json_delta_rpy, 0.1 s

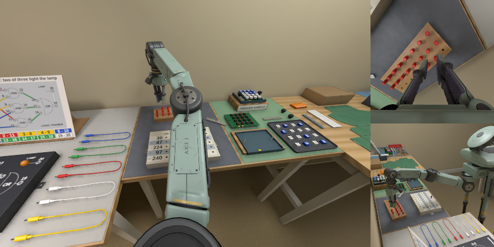R 894 33 112, -1 1 -100, 66 75 0, 19. Base. Head -8 40. Camera 240 -12 460, 76 -11 -64, -14 -99 0

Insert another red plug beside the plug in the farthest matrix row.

{"arm": {"position": {"x": 0.9, "y": 0.5, "z": -8.3}}}
